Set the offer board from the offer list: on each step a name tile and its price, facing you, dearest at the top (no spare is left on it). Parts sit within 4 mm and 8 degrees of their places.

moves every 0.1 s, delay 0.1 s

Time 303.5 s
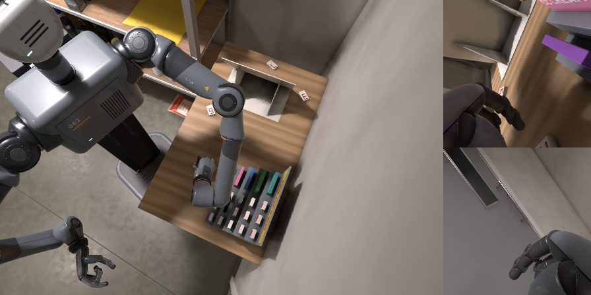C571 R403757222593522472474487404023t516519623i526574625m506544575r487540567e334675242 L481772322460587530458511410025t517483624i526425625m506457574r487459566e507680351

hold
hold
L498508502
L497515503499500501500
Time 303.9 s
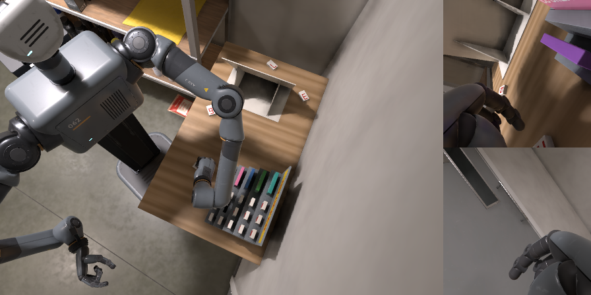C571 R403757222594521472474487404023t516519623i526574625m506544575r487540567e334675242 L481773321460587530458512410025t517483624i526425625m506457574r487459566e507681351

L496517504
L497514503
L498510502
L499505501t500497500i500502500
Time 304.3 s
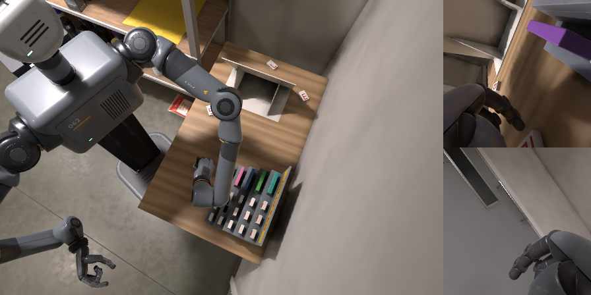C571 R403757222594521472474487404023t516519623i526574625m506544575r487540567e334675242 L480779323460587529458511410025t517483624i526425625m506457574r487459566e505685350

L499503500t500491500i499508500
L500502500t500489500i499511500
Lt501495500i500503500
Lt501489498i499509498m500500498r500500498
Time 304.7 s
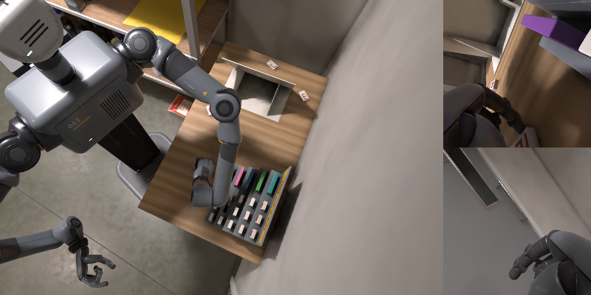C571 R403757222594521472474487404023t516519623i526574625m506544575r487540567e334675242 L479781323460587529458510410016t516477624i525431625m506457574r487459566e505686350

L500497501t503483495i499514495m500500497r500500497
L500493501t503482495i499516495
L500487500t502489498i499512497m500500497r500500497
L500484500t502494499i500507498m500500497r500500497
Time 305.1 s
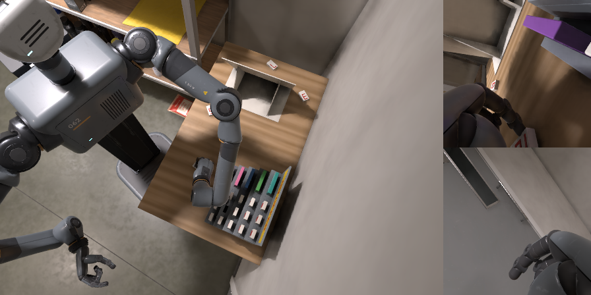C571 R403757222594521472474487404023t516519623i526574625m506544575r487540567e334675242 L479779323460587529458511410012t516473623i525433624m506457572r487459564e505685351

L500489500m500500497
Lm500500497r500500497
Lm500500497
hold
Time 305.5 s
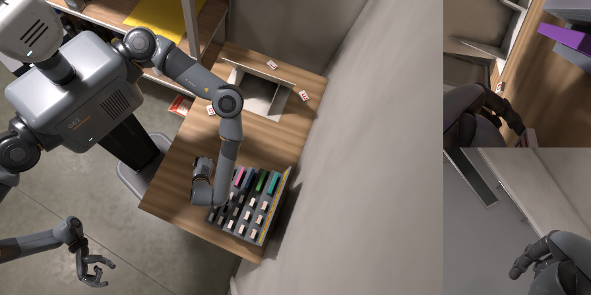C571 R403757222594521472474487404023t516519623i526574625m506544575r487540567e334675242 L479775323460587529458511410013t516474623i525433624m506456568r487459561e507682351

L500498500m500500497r500499498
L501491497498499497500
L503483493496498493500
L504483487493497487500m500499499r500499498
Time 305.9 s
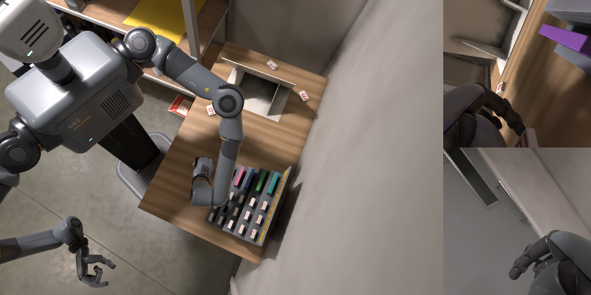C571 R403757222594521472474487404023t516519623i526574625m506544575r487540567e334675242 L480774322461588528459510409013t516474623i525433624m506456565r487458558e507681352

L505487480491497482500e498482490
L506487473491496478500e492481480
L507485467491496476500e488485476
L507481465492496474500e486485476
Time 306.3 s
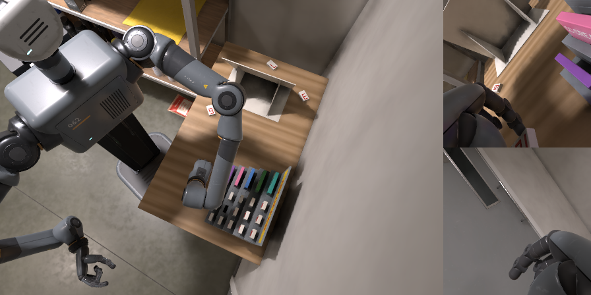C571 R403757222594521472474487404023t516519623i526574625m506544575r487540567e335675242 L483767314483597515466508406013t516474623i525433624m506456564r486458556e506673348

L508477465491496473500e483482474
L510479469489498473500e483483476
L512483473487499473500
L513489477486499474500
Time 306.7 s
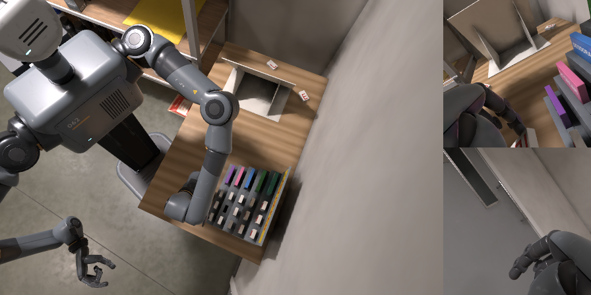C571 R403757222594521472474487404023t516519623i526574625m506544575r487540567e335675242 L488759298521598501474507404013t516474623i525433624m506455564r486458556e500666337

L514492478485499474500
L514497480486499475500
L513500482486499477500t501491498i499509498
L512502485488500481500t501489497i499511497
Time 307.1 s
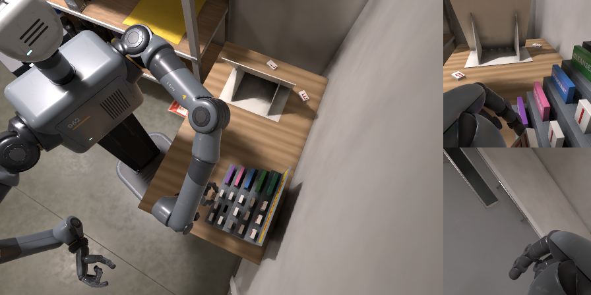C571 R403757222594521472474487404023t516519623i526574625m506544575r487540567e334675242 L495755288556581483476496403013t516474623i525433624m506455564r486458556e492664330

L512504488489500484500t502487497i499512497
L511506490491500486500t503486496i499514496
L510507491492500489500t502492498i499509498m500499499
L508507493494500492500t503490498i499511497
